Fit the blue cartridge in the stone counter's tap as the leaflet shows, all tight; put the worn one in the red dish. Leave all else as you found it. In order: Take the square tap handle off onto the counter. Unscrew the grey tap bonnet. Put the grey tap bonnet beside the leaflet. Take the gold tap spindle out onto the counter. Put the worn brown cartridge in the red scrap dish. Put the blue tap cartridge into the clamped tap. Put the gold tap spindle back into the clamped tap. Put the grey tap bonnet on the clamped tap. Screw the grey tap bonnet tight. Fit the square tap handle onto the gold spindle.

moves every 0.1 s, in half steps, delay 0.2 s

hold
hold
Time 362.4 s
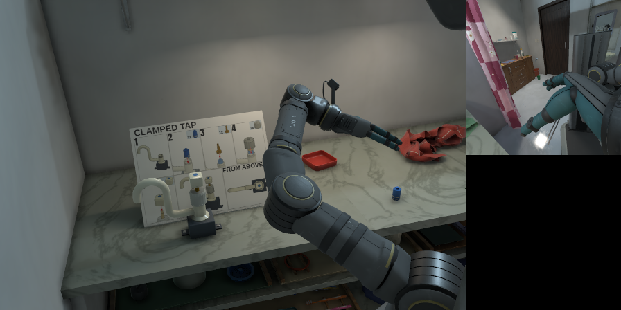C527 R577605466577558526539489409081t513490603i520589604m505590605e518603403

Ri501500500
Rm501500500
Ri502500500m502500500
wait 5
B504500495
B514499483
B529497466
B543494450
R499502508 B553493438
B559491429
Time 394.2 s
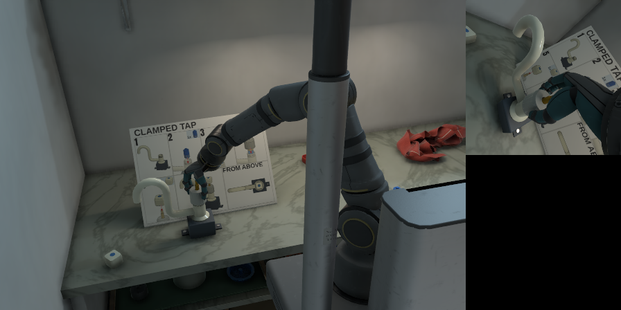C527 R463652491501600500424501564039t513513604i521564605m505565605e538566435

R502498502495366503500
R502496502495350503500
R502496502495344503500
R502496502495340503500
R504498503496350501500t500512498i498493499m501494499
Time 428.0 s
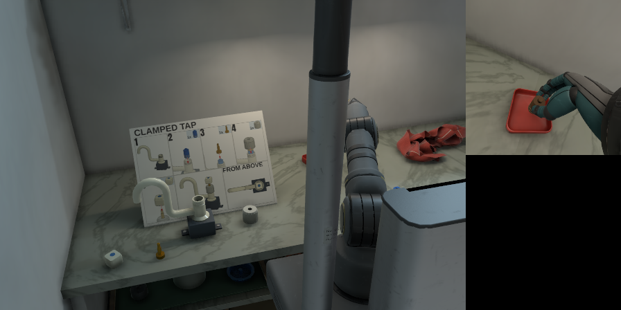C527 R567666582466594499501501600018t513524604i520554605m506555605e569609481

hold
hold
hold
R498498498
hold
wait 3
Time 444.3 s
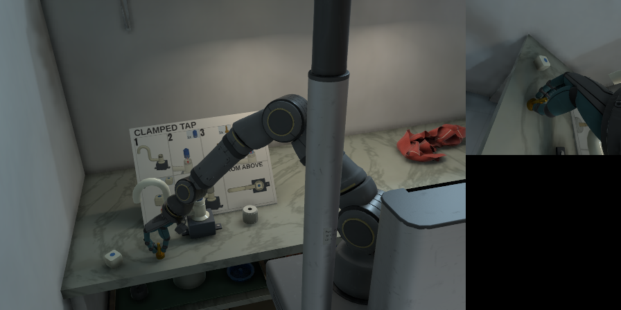C527 R437678464500600500402500519009t513529605i520550605m505550605e521580446

R502500500t500501500i500499500m500499500
Rt500506498i499497499m500499499
Rt501507497i499497498m500499498
Rt501508497i499495498m500496498
Rm500496499
R502496500t501507498
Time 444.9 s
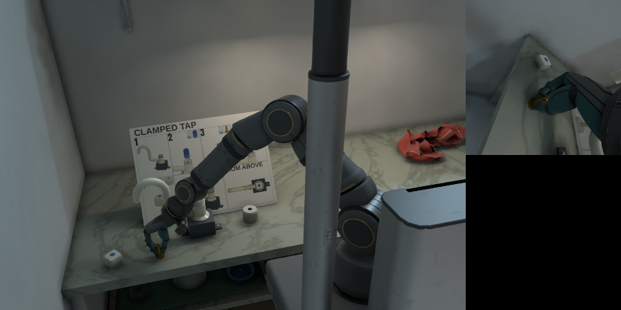C527 R437679464500600500402500519004t512531605i520548606m505547605e521580446

R504478501500502500500m500497499
R508454499500504500500
R522424501500508500500
R538400503500512500500
R555386512500518500500
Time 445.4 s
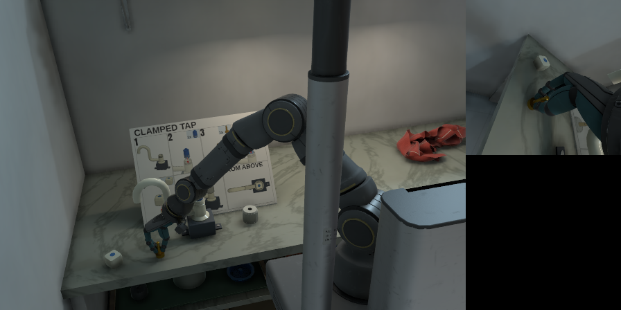C527 R437677464500600500402500520003t513531605i520547605m506546605e521579445

R568380522500520500500
R577386539500522500500
R583396554500522500500
R586412575498522498500
R586428589498520498500
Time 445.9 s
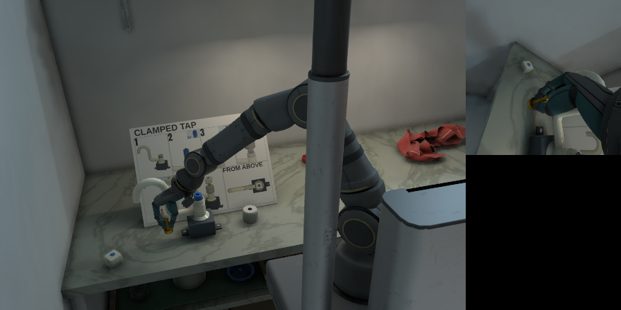C527 R448655468499600500405499531003t513531605i520547605m506546605e537566434

R575448601498520498500
R558468603500518500500
R536488590500514500500
R518500571500510500500
R508506546
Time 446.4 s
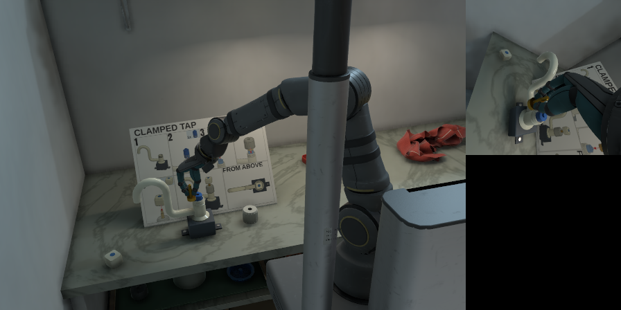C527 R461644482500600500409500542003t513531605i520547605m506546605e544564432

R503504525500504500500
hold
hold
hold
hold
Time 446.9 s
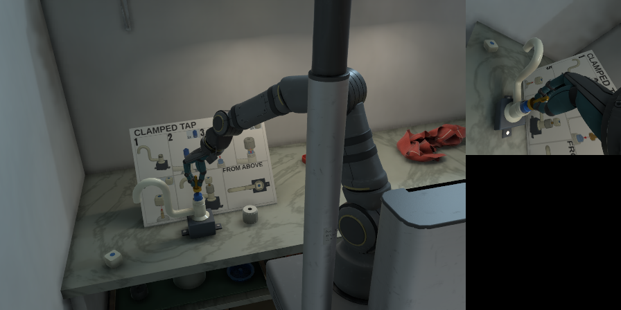C527 R464644492500600500412500547003t513531605i520547605m506546605e543565436

hold
R502506500504500501500
R502512498506500503500
R500520498
R500520500
R502516500
hold
